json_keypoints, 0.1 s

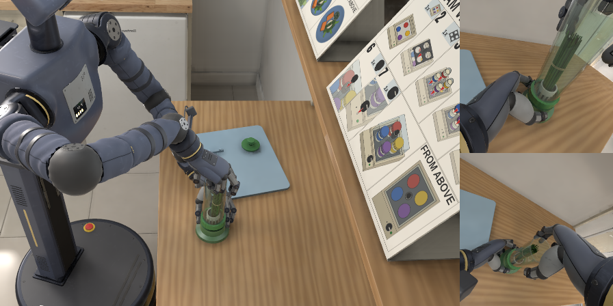R 521 -82 183, 0 -1 -100, 100 8 0, 71, tips 15 4 124, 24 90 125, 6 90 126, -10 41 66, -21 39 59. L 519 -74 30, 15 -80 -57, -98 -18 0, 63, tips 15 -11 125, 22 -90 128, 5 -88 125, -10 -43 56, -22 -42 51. Base. Camera 730 -928 1175, -14 70 -70, 96 27 7
{"right": {"points": [520.9, -81.7, 303.3, 475.7, -85.9, 183.3, 566.3, -78.8, 183.4], "thumb": [15.4, 3.9, 124.1], "index": [24.3, 89.9, 125.3], "middle": [5.8, 89.5, 125.7], "ring": [-10.1, 40.6, 66.2], "little": [-21.1, 39.2, 59.4]}, "left": {"points": [501.4, 22.5, 99.2, 478.6, -81.6, 30.2, 560.3, -66.4, 30.3], "thumb": [14.9, -11.2, 124.7], "index": [22.4, -90.4, 128.1], "middle": [5.3, -88.3, 125.2], "ring": [-10.4, -42.6, 56.1], "little": [-21.9, -41.9, 51.2]}, "base": [0.0, 0.0, 0.000]}

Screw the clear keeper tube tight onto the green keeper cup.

{"right": {"points": [522.0, -83.6, 303.2, 481.5, -103.7, 183.2, 562.3, -62.7, 183.3], "thumb": [15.4, 4.1, 124.2], "index": [24.3, 89.8, 125.3], "middle": [5.8, 89.4, 125.7], "ring": [-10.1, 40.6, 65.8], "little": [-20.8, 39.4, 59.2]}, "left": {"points": [501.9, 22.6, 99.0, 486.4, -80.2, 30.0, 553.4, -67.6, 30.0], "thumb": [18.0, -52.1, 113.5], "index": [22.0, -80.1, 128.9], "middle": [5.2, -62.7, 119.3], "ring": [-10.2, -42.5, 56.1], "little": [-21.2, -41.0, 52.0]}}
